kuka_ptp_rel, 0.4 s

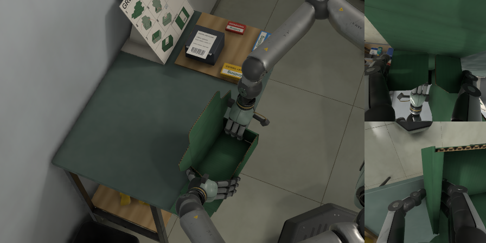R joints 94 32 -110 103 -62 -2 78, 524 -110 829, 7 15 -99, 14 98 16, 3, tips 0 -5 141, 23 16 146, 0 16 145, -23 15 146. L joints 91 46 -123 95 -18 29 -32, 537 91 838, -2 -76 -65, 100 -1 -2, 126, tips 0 86 139, 23 -78 144, 0 -80 143, -23 -80 143. Torso joints 701. Base. Camera 284 731 2371, 24 -45 -86, -92 -40 -5

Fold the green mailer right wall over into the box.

R: PTP_REL {A1 0.75, A2 -8.22, A3 -1.71, A4 -5.22, A5 -6.93, A6 0.86, A7 2.75}
R: GRIP(0.0)
R: SET_thumb({thumb_x 0.0, thumb_y -5.6, thumb_z 3.4})
R: SET_index({index_x 0.0, index_y 4.3, index_z 1.8})
R: SET_middle({middle_x 0.0, middle_y 4.2, middle_z 0.8})
R: SET_ring({ring_x 0.0, ring_y 4.8, ring_z 1.8})
L: PTP_REL {A1 -0.03, A2 -0.10, A3 0.02, A4 -0.13, A5 -0.01, A6 0.05, A7 0.04}
